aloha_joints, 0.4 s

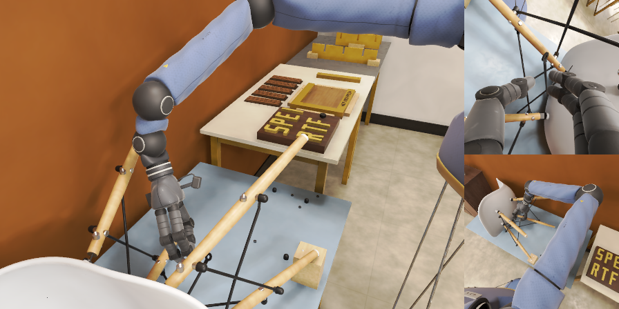R joints 91 35 -111 90 -53 32 67, 752 -78 268, -30 50 -81, 20 87 46, 22, tips 0 -23 176, 15 22 178, -15 21 178. Torso joints 748. Base. Camera 681 533 889, -5 -86 -51, -100 6 0
[1.587, 0.617, -1.941, 1.579, -0.923, 0.562, 1.171, 0.15, 0.000, -0.023, 0.176, 0.015, 0.022, 0.178, -0.015, 0.021, 0.178, 0.748, 0.000, 0.000, 0.000]

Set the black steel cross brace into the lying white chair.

[1.641, 0.403, -2.075, 1.395, -1.044, 0.706, 0.943, 0.15, 0.000, -0.024, 0.176, 0.015, 0.021, 0.178, -0.015, 0.022, 0.178, 0.748, 0.000, 0.000, 0.000]
